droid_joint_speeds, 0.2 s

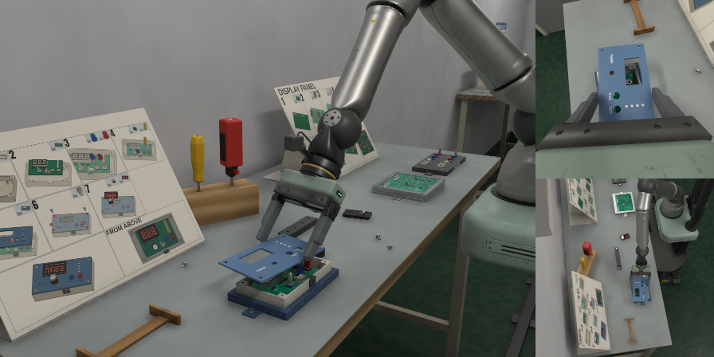R joints -24 39 38 114 -130 3 94, 336 515 79, 10 63 -77, 99 -14 1, 91. Torso joints 486. Base. Camera -91 1180 422, 55 -79 -28, -82 -57 0

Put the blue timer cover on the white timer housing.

[0.50, 0.16, 0.33, 0.14, -0.35, -0.25, -0.40, 0.26, 0.000, 0.000, 0.000, 0.00]
